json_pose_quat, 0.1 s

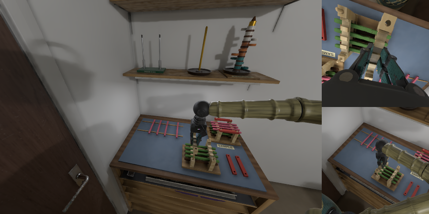R 583 -270 177, 0 0 -100, 31 95 0, 22. Base. Camera 140 -11 695, 86 -9 -51, -11 -99 0
{"arm": {"position": [0.583, -0.270, 0.177], "rotation": [0.001, 0.157, 0.988, 0.000], "gripper": 0.022}, "base": [0.000, 0.000, 0.000]}

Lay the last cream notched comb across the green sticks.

{"arm": {"position": [0.584, -0.269, 0.170], "rotation": [0.001, 0.154, 0.988, 0.000], "gripper": 0.018}}
